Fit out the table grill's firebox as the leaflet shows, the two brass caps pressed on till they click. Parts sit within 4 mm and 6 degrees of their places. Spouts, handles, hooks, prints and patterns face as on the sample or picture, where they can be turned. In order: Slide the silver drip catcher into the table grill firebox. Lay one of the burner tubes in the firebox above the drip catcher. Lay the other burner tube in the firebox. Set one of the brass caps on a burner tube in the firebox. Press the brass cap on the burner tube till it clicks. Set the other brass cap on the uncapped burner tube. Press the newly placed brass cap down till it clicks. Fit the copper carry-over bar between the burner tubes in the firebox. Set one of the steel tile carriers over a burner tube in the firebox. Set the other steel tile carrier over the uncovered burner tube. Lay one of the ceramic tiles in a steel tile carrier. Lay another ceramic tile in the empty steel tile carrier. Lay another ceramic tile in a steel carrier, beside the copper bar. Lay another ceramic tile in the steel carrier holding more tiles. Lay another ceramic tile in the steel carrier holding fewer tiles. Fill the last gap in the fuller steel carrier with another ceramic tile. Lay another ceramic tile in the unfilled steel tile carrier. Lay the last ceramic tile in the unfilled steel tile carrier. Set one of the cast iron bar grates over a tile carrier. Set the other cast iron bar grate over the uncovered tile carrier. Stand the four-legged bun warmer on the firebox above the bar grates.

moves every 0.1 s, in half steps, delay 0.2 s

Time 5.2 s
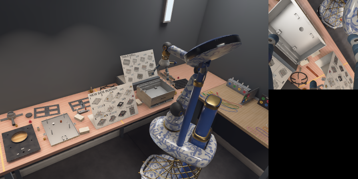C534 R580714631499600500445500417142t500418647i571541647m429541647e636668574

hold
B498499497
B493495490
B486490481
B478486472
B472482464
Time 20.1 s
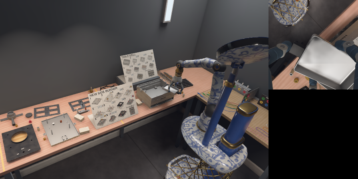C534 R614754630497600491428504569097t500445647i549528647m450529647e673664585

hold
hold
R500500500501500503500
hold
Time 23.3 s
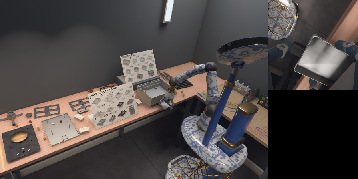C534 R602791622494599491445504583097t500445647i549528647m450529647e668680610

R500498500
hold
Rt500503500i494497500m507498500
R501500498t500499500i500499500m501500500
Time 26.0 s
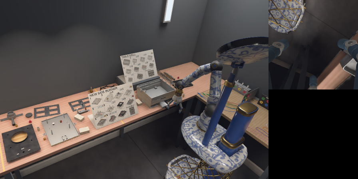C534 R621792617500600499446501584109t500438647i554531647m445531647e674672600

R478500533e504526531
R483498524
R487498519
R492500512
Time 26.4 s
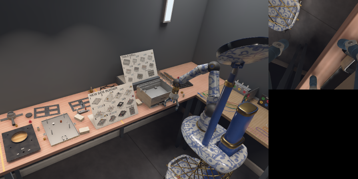C534 R615792626500600500446500584109t500438647i554531647m445531647e673677607

hold
Ri501504499
R499500502i501506499
hold
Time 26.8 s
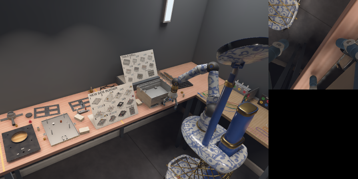C534 R613792629500600500446500584108t500438647i553527647m445531647e673679609

R504490495t500505500i495501500m505497500
R510474484t500511500i490498500m509495500
R514448477t500511500i489495500m510494500
R513420481t500508500i490494500m510494500
R510400489t500505500i490494500m510494500
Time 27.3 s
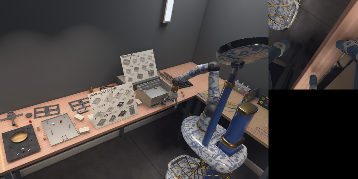C534 R614790628500600500446500584099t500443647i549528647m449529647e674677606

R505392497t500504500i490494500m510494500
R507396517499494497500t500505500i489494500m511494500
R512408546499484497500t500510500i489494500m511494500
R517434575501474498500t500512500i490494500m511494500
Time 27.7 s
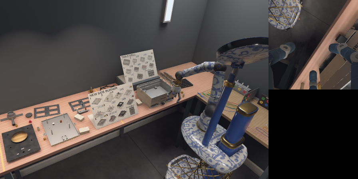C534 R616770625499600501446499584074t500452647i536521647m462522647e680669593

R522466596503466499500t500513500i495497500m509495500
R525488608503460497500t500513500i496498500m505497500
R525498612505458497500t500504498i494497498m505497498
R527502613504460499500t500512495i483490493m517490493
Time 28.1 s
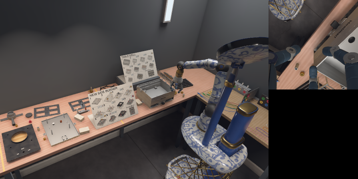C534 R619755639500600501432499573047t500465647i525514647m474515647e685671596

R527502613504460499500t500504499i497498499m503498499
R527502615506460500500t500510498i492495497m509495497
R527502613506460500500t500497503i509505504m492505504
R527502613506460500500t500496502m493504503
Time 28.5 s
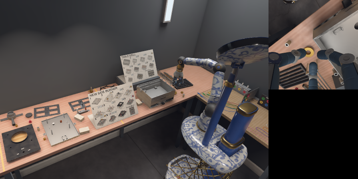C534 R625754663500600503413498549022t500476644i514508643m485508643e687682610

R527502613506460500500i508505503
R526502610506460500500
R525504606506462500500
R521504587504468499500
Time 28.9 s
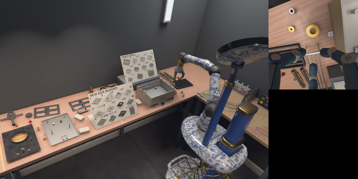C534 R630754687497600506402496521035t500474646i522513647m479512646e684695622

R514504564504478499500
R510502539504486499500
hold
hold
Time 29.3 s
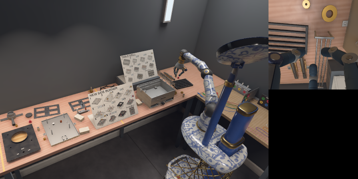C534 R635755706494600507400495498037t500473647i523513647m478513647e673707630

R499500502
R499500502500500500500
hold
hold
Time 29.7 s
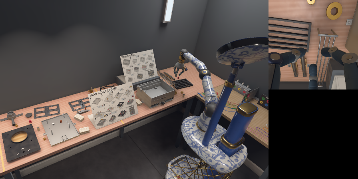C534 R636755708495599509400495495037t500473647i523513647m478513647e671709630

B501500500
B505499500
B512498500
B518497500
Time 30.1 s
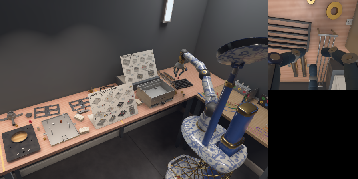C534 R635755708495599508400495495037t500473647i523513647m478513647e671709630

B523495499
B528494499
B533494499
B536494499
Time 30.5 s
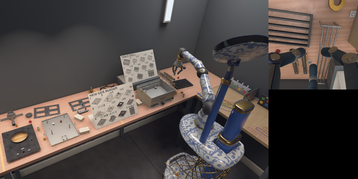C534 R632755716495599509400495495037t500473647i523513647m478513647e668709637

B539493499
B541492499
B542492499
B542492500
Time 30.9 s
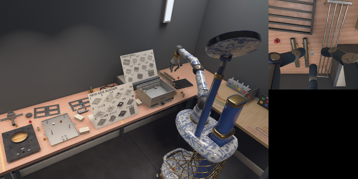C534 R627755732495599509400495495037t500473647i523513647m478513647e663709652

B541492500
B539492499
B536493499
B533494499
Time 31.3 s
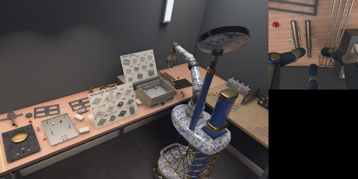C534 R621755747495600508400495495037t500473647i523513647m478513647e656709669

B530495499
B525496499
B519496500
B512497500
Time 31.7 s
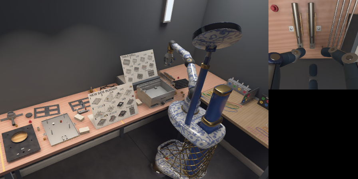C534 R615755762495600508400495496037t500473647i523513647m478513647e651709683

B507499500
hold
hold
hold
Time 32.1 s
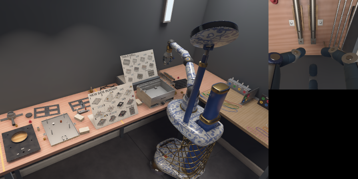C534 R614755767495600508400495496037t500473647i523513647m478513647e648709689

hold
hold
hold
R499514502504500501500
R499528502505500504500
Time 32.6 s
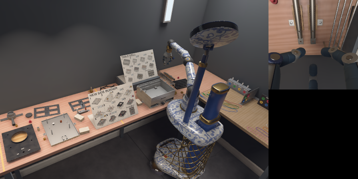C534 R613755767495600508400495496037t500473647i523513647m478513647e648709689

R499536502507500504500
R497536503507500504500
R497536503506500506500
R499538502506500506500
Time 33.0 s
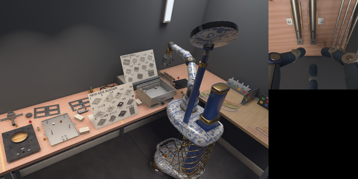C534 R613761767493599513400493495037t500473647i523513647m478513647e654709688

R501538503509500505500
R499536504509500505500
R497536503507500504500
R499538504507500504500
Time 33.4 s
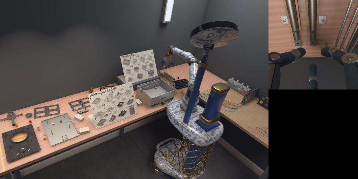C534 R613769768489598518401490495037t500473647i523513647m478513647e661709688

R497538501507500504500
R499536502506500506500
R499536504506498506500
R499538504507500504500
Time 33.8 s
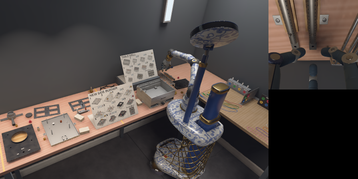C534 R612778769486596523401487495037t500473647i523513647m478513647e666711688

R497538501507500504500
R497536501505500504500
R499534502
R500530500
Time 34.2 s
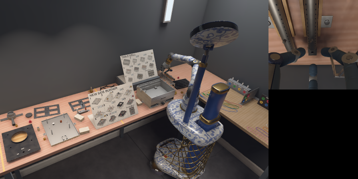C534 R611786770482595527402483494037t500473647i523513647m478513647e669714688

R500526500
R501522498
R500514500
hold
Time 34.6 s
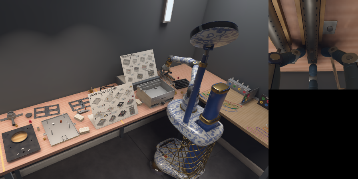C534 R611792770482594528402483494037t500473647i523513647m478513647e670717689

R500504500
Ri501499500
Rt500502501i498498500m503499500
R502504501t500507501i496497500m504498500
R504504501t500504500m505497500
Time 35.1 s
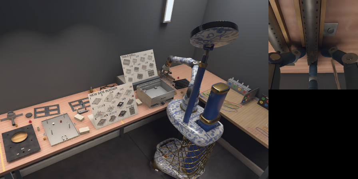C534 R612793770482594528402483494036t500474646i522514647m478513647e670718689

Rt500505500i496497500m504497500
R502502501t500504500i496497500m505497500
Rt500502500i498499500m503498499
R500502500t500504498i494496497m507496497
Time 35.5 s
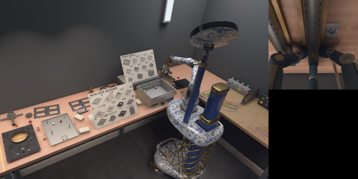C534 R612793770482594528402483494026t500480647i518511647m481511647e670718689

Rt500508496i489493494m512493494
R500500500t500511494i485491491m515492492
R500480500i486491492m512493494
R498456499t500510496i488490494m506497498
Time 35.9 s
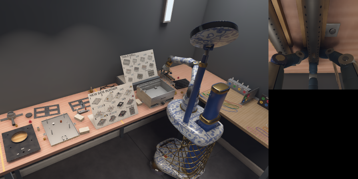C534 R612793770482594528402483494019t500482646i516511646m486508645e671718689

R498428499t500508497i490491495m503499499
R498406499i489491494m504498499
R499396497t500510496i488489493m505498498
R496394492t500511495i487488492m507497497
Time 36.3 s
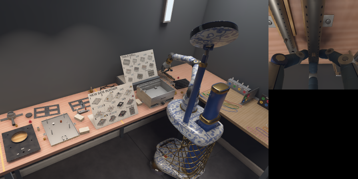C534 R612782770482594528402483494018t500482646i516510646m487507644e670714688

R491398476t500512494i486488491
R484410452i486487491
R479438425502500501500
R475470407
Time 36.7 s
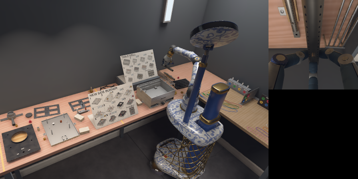C534 R611759766482594528402483494018t500482646i516510646m488507645e669704684

R471492397
R468502394
R468506394500498500500
R471508393i487486491e505452449
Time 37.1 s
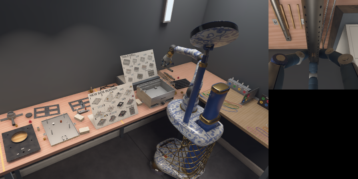C534 R605754746482594530402483494018t500482646i516510646m488507645e674692674

R471508393
R469508392t501512494m506498498
R470508395
R470508395
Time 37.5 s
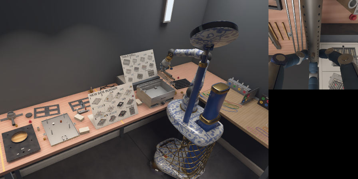C534 R598755723482593531402483493018t500482646i517509646m488507645e676681662

R468506394499498502500t501512494m504498498
R468506394
R471506399
R474506409e486480468
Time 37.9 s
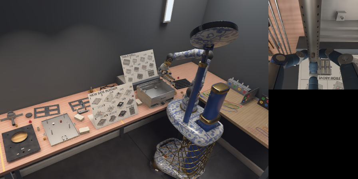C534 R591756701481593531402483493018t500482646i517509646m488507645e673672651

R482506428t501512494i487486490m503499499e491488478
R487504451e494492487
R491502476e499496496
R496500492e501500503
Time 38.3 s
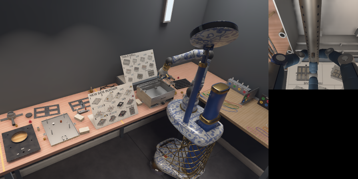C534 R587758683481593531402483492018t500482646i517509646m488507645e669667642

Rt501512494i487486491m502499500e503502503
hold
R501502498
R498516493505504504500
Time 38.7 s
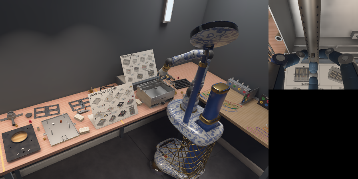C534 R586758681481593530402482492018t500482646i517509646m488508645e669666642

R496536488508508507500
R496558488
R497572495e432484483
R500570500e434490495
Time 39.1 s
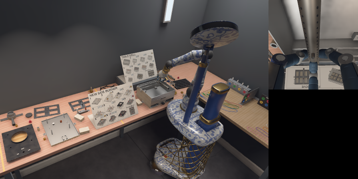C534 R585762680479592534402480495018t500482646i517509646m488508645e666664638

R500560500e447498507
R501542498e465504516
R500528500
R502520501t501510495i489488492m502499499
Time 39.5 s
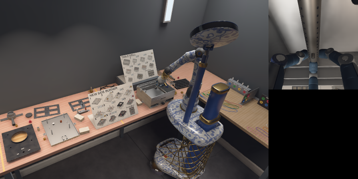C534 R585778680479591535402479495018t500482646i517509646m488508645e652662636

R501518498t501508496i491490494m500499499
Rt501509496i490490494m500499500
R500504500t501510496i488489493
Rt501512495i487488492m502500500
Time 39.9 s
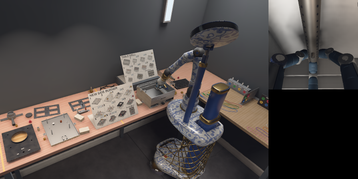C534 R585781679479591535402479495019t500482646i517509646m487507644e649663640

Rt501513494i486487491m503499500
R500500500t501512494i485486490
Rt501512494i487486491
Rt501512494
hold
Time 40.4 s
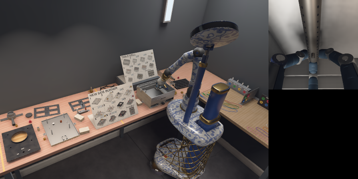C534 R585781679479591535402479495018t500482646i516509646m488507645e648663639

R500500500
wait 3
Rt501512494i486488491
R500500500500500500500t500506498i494493497m501499500
Rt500499500i500499500m499500500
Ri501500500
Rt500499500i501501500m498501500
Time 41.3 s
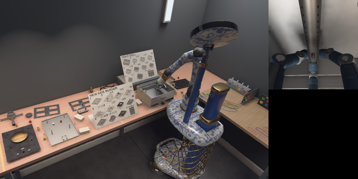C534 R585781680479591535402479495018t500482646i517509646m488507645e649663639

Rt500498499i502501499m497502500
Rt500497499i503501499m496503500
Rt500495500i505502500m491505501
Ri503502501m489506503
Rm488507503
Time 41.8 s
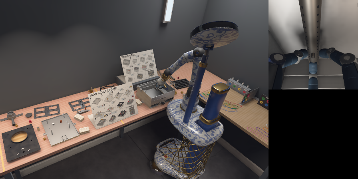C534 R585781679479591535402479495024t500479646i519511646m487508644e649663639

Rm488508504
R500500500m488508504
R501500498m487509505
R501486498m486509505
